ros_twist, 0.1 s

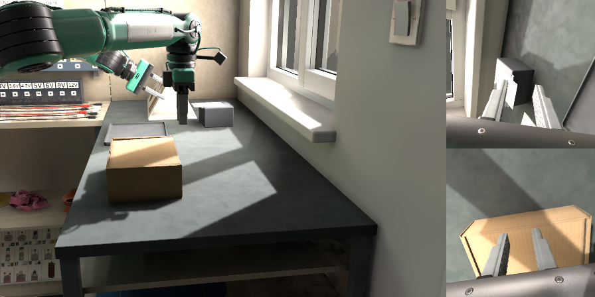R 718 -106 158, -1 0 -100, 3 -100 0, 30. L 697 361 147, 85 5 -52, -52 -3 -85, 34. Base. Camera 635 -1148 394, 17 94 -29, 99 -17 1

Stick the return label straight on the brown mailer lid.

right_twist: {linear: {x: 0.000, y: 0.000, z: 0.000}, angular: {x: 0.00, y: 0.00, z: 0.00}}
right_gripper: {position: 0.030}
left_twist: {linear: {x: 0.059, y: 0.220, z: 0.010}, angular: {x: -0.01, y: -0.48, z: 0.02}}
left_gripper: {position: 0.034}
cmd_vel: {linear: {x: 0.000, y: 0.000}, angular: {z: 0.00}}
